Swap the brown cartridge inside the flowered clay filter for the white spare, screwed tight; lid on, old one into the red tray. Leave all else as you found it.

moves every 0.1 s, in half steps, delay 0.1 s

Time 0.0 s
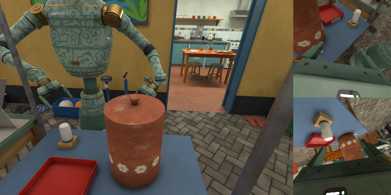C526 R380603434570563466556482581110e283535477 L486606440432560456448504585110e505540526

hold
B499502500
B498506500
B496512500
B493519500
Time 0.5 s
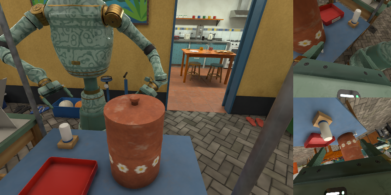C526 R381603434570563466556482581110e284535477 L487606441433560456448504585110e506540526

B491524499
B490529499
B489533500
B488536500
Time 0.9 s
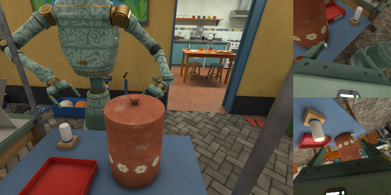C526 R393603437570563466556482581110e294535480 L499606443432560457448504586110e517540528

B487537499
B486538499
B486538500
B487537500
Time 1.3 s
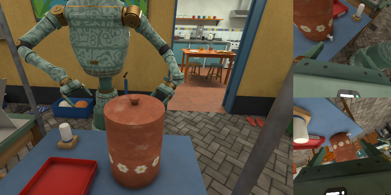C526 R410603440569563466556482581110e311535483 L516606446432560457448504586110e533540531

B488534499
B489531499
B491526500
B493521500
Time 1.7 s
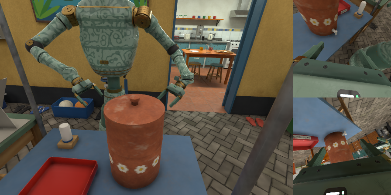C526 R425603443569563465556482581110e327535487 L531606449432559457449504586110e549540534

B495515500
B497509500
B499505502
B503509512
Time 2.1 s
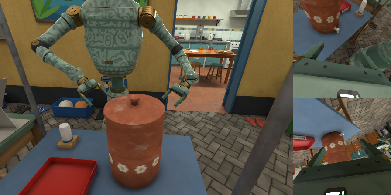C526 R431603444569563465556482581110e334535488 L537606450432559457449504586110e556540536

B508520526
B511532541
B514542553
B516550562
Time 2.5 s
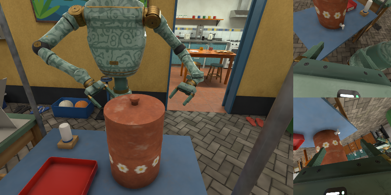C526 R449603439573563472548482586110e345535476 L553606455437560451441504580110e563540540

B517554567
B517555568
B517552565
B515547559
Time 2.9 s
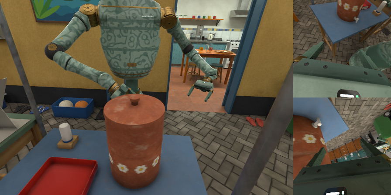C526 R490603432576563487530482594110e380535449 L589606469448560439426504567110e581540554

B513539549
B510529535
B506517520
hold
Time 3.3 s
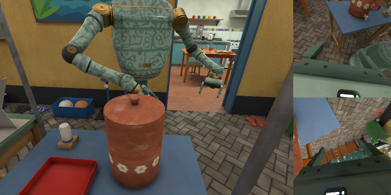C526 R517603433577563497518482597110e409535433 L611606482456559433418503557110e592540567

L494496500
hold
hold
hold
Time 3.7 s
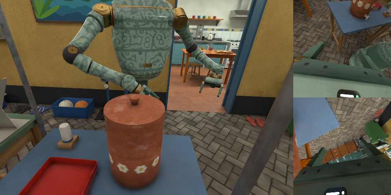C526 R517603433578563498517482597110e411535432 L611606483457560432417504556110e593540568

R496496499504504501500 L495496495496504495500
R487490498511510501500 L485488490492510488500
R478482496518520503500 L476480480487520477500
R472476498524528505500 L466474470482530466497
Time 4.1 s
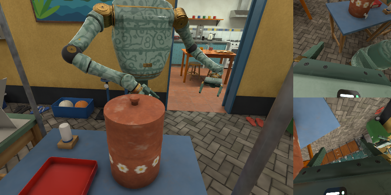C526 R516602432577564497523477595110e410534432 L609605481457560433421511561110e593541569

R465470495531536508500 L457466460477538455500
R458464491537542506500 L448458457472546448500
R454460490539548505500 L445454453469550444500
R452458491541550507500 L444456451469550444497e487518489
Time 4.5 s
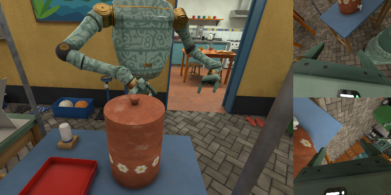C526 R507595431572569492550457576110e402532435 L599597472458563435454547575107e590542569

R451456489543552506500 L444456451469550444500e489520484
R451456487541554505497 L444456451470552446500e498516480
R451456487539556505500 L444456451472552446500e507514473
R452456485538556504500 L445456453472552446496e512514468
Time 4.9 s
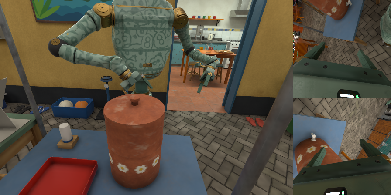C526 R496585429565575487574442534107e392528439 L587588461460566436509572569104e589546566

R453456482538558502500 L445456453472554446500e516514462
R453456480536560502500 L445454453472554448500e522512454
R452456478534560501500 L445454453472556448500e526510445
R454456476532560501500 L445456453474556447497e528510438
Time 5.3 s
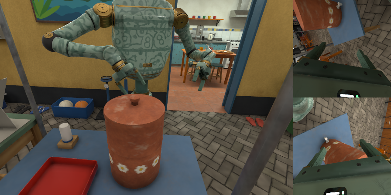C526 R486576425557580481578441482107e384522442 L575578451463569438562568539100e592549558

R455456473531560499500 L445456453475556449500e529508427
R454456471530562498500 L445456453475556449500e527506421
R456456469528562496500 L445454453475558449500e523504412
R455456467526562497497 L446454455475558449497
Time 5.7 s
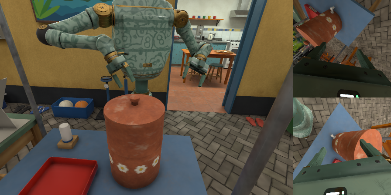C526 R475566419548585476558449436107e379514444 L563569440465572440592539494097e598550542

R457456465526564497500 L446454455476560451500
R458456462524564495500 L445456453477560450500
R457456458521564494500 L445456453477560450500
R457456458521566494500 L445454453477560450497e488488393
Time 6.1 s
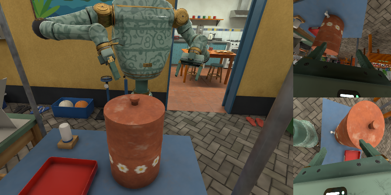C526 R466556412539588471518463409104e375507445 L551559430468575443586498449094e601550520

R458454456519566493500 L446454455478560452500e482482395
R460454453517566493500 L447454455478560452500e481472397
R461454451516566491500 L447454453480562452500e478466400
R462454448514566490497 L445454453480562454496
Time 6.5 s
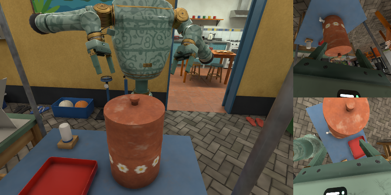C526 R457546402528590467469476408104e374502445 L539549419470578444547461421091e598545497

R460456447512568490500 L446454455480562454500
R462456446510568491500 L446454455480564454500
R464454446507566490500 L447454455480564454500
R463454444505566488500 L447454455481564456497e453452430
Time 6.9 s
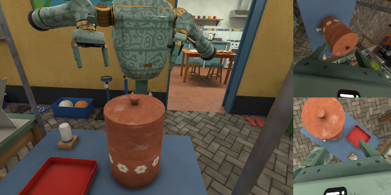C526 R448536390518591463426488434101e375498443 L527540409473580447489443419087e592535476

R463454442505568488500 L446454455481566456500e448452436
R463454442502568487500 L446454455481566456500e447448440
R465456443501564487500 L445452453483566457500e445446445
R469460449499558490500 L445452453483566457497e441444453
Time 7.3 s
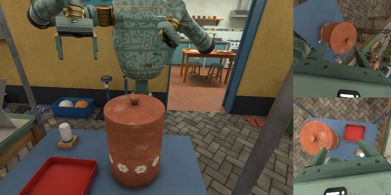C526 R440526377508591460402499478101e378495439 L515530399475583450434447446084e581524462

R473464456497550490500 L447452455483566457500e438444459
R479470464497542490500 L448452457484566459500
R485478475498530494500 L446454457485568461500
R489486484499518496500 L448454457485566461497
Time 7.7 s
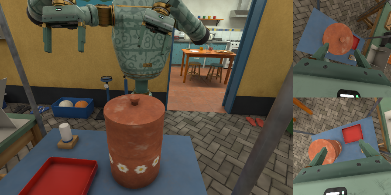C526 R435519368500591458401507514101e381493435 L503520388478585453404471494081e567511452

R495492491498508499500 L455460461486558466500
L464466469490546474500
L475476478493532481500
R501500504500500500500 L485484485493520490500
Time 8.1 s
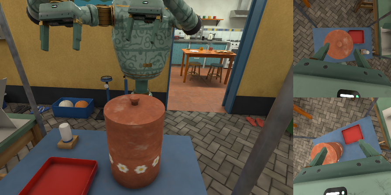C526 R433518366499590457402508519101e382492434 L494512381480587455406496535078e554499448

R501500502
L500498500498502501500
L500500500500500500500
L500500500
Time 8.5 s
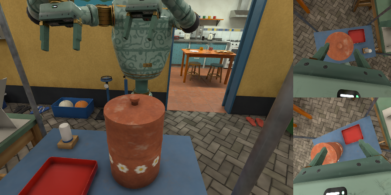C526 R434518367499591458402508520101e382492434 L493511379480587454409500541078e551496448

hold
hold
hold
R502498501 L502498501
R502498501 L503498503
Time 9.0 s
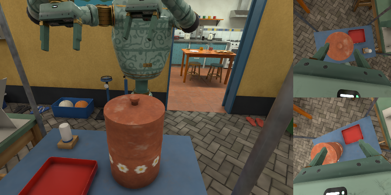C526 R434518367499591458402508519101e382492434 L493511379480587454409500541078e551496448

R502498501
hold
L500500500
hold
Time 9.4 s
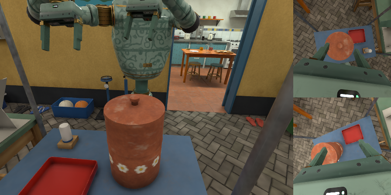C526 R434518367499591458402508520101e383492434 L493511379480587454409500540078e551496448

R501502502 L501502502
R501510502e500508500 L501510502e502512499
R500522500e499522498 L500524500e505522496
R500536500e499534496 L500536500e507532494
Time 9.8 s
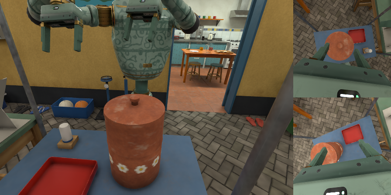C526 R434520367498590457402507519101e382493434 L493513379480587454409500541078e551497448

R500546500e499542496 L502544499e509540493
R500552500e498546499 L502552499e509546493
R500550500e498546499 L500550500e509544493
R501544502e499542496 L500542500e507540494
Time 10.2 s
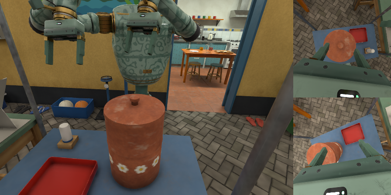C526 R434531366498591458402508520101e382501433 L493524379480587454409500541078e553506446

R501536502e499538496 L501536502e506536492
R500540500e499540496 L501542502e506540492
R500540500e499540496 L500542500e506540492
R501540502e499540496 L500540500e506538492
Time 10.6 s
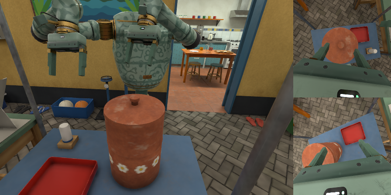C526 R434540366498591458402507519101e381511433 L493533379480587454409500540078e555515445

R499536502e499538496 L501536502e506536492
R499534502e499536496 L501534502e506534492
R500532500e498534494 L501532502e506532492
R500534500e500534494 L500534500e508532491
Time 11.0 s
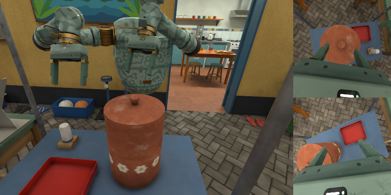C526 R434548366498591458402508520101e381519432 L493541379480587454409500541078e556523443

R501538502e498538494 L500538500e507534490
R501540502e498540494 L501540502e509538489
R500538500e498542494 L501540502e509538489
R501536502e498540494 L501536502e509532489
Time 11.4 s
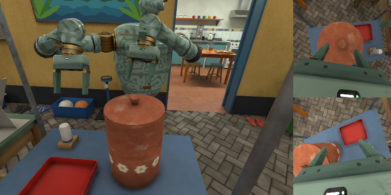C526 R434557366498590457402507519101e380527431 L493549379480587454409500540078e558531441

R499528502e498536494 L501526502e509524489
R499516502e498526494 L501516504e507514490
L501504502e505500495
hold
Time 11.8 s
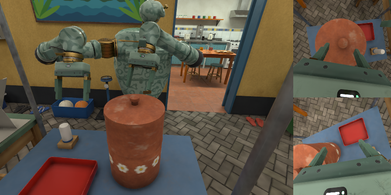C526 R434562366499590457402508519101e380535430 L493555379480587454409500541078e560536439

hold
R501500502
hold
L500502500
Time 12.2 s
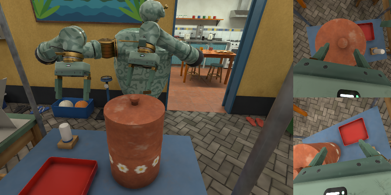C526 R434561367499590457402508519101e380535430 L493554379480587454409500541078e560536439

R501500502 L498506499
L495516495
L492528488
L488538481
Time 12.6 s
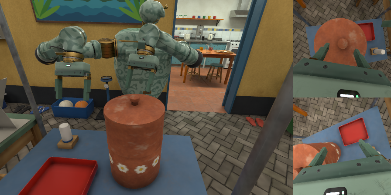C526 R434561367499590457402508519101e380535430 L492557378480587454409500541078e560537439

L486544479
L488542481
L492530486
L495518491
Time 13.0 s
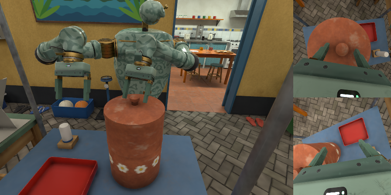C526 R434562367498591458402508519101e380535430 L490566373480587455409500541078e556541439

hold
L500502500
hold
L501500502500500500460
L501498502500500500460
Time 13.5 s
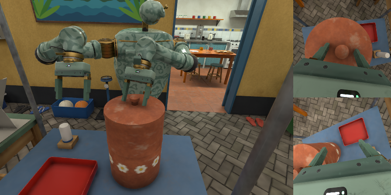C526 R434562367499591457402508519101e380535430 L489568373480587454409500541078e555543439

L501498502500500500460
L500498500500500500460
L498500501500500500490
L499500502500500500490
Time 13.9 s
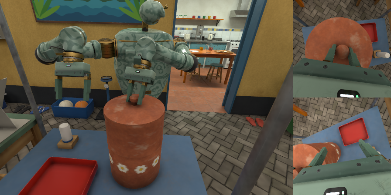C526 R434562367499591458402508519101e380535430 L489567373480587454409500541037e555543439

L499500502500500500490
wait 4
L500496500
L500490500
L501476502
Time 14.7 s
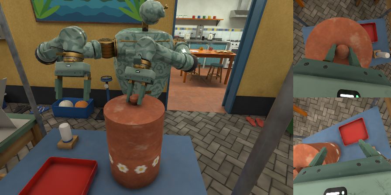C526 R434562367498591458402508519101e380535430 L489567373480587454409500540037e555543439

L501462504
R510498505502502499500 L514454504
R523500506504506499500 L531452506
R541504507508510498500 L562462505
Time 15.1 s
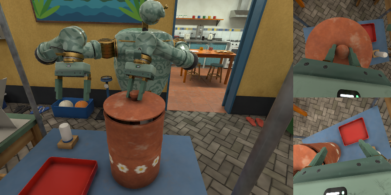C526 R435562367499591458402508520101e380535430 L490562373480587455409500541037e555539439

R557506509513512496500 L589474506
R570508511516516498500 L609484508
R579508515518518497500 L617488510
R584508516517520495500 L619490510
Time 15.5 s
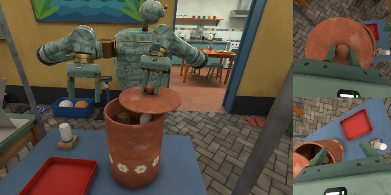C526 R446563368497594467405507530101e389534422 L507556374480587454409500541037e569539440

R585508515517520495500 L619492510
R585510515519520494500 L619492510501498502500
R587508514519520494500 L621490509
R585508515517520493500e574494468 L622490511
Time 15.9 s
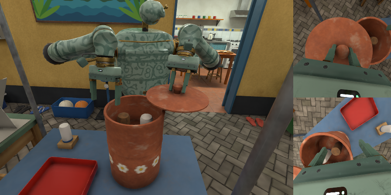C526 R465566371496598481411505545101e404530412 L533555376479586454409500540037e588542447

R581508514517518493500 L620490511
R572508513515516496500 L611490510500500500500
R562504511513514496500 L598490507
R545502510509510495500 L573492506
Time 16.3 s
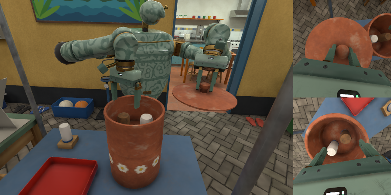C526 R483568373498600495418501558101e420528406 L558554377479587454409499541037e602543455

R527502507505506496500 L545492506
R512500505 L518494505
L505494503
hold
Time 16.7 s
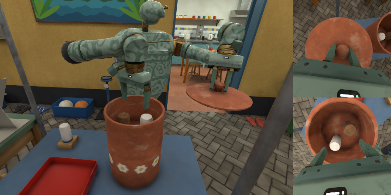C526 R490568375500600500422500562101e426527405 L570554378479587454409500540037e607543459

hold
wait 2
L497494503
R497498503 L495494505
hold
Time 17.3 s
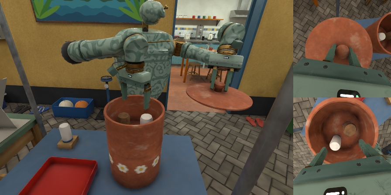C526 R490568375500600500421500562101e426527405 L569554378480587454408500540037e607543459

hold
L501494502
hold
R494502502500502500493
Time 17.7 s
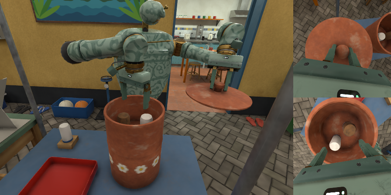C526 R490568375500600500421500562101e425527405 L569554378480587454408500540037e607543459

R488506501
R474514503500500500484
R459522503
R455532503500502500489
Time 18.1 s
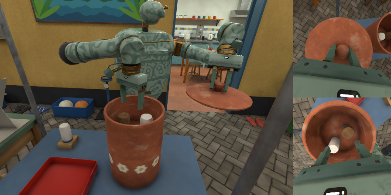C526 R486571375500600500422500562078e423528405 L569554378479587454408500540037e607543459

R461540503500506500500
R472546504500510500500e475536507
R484552502500514500500
R494554502500516500500
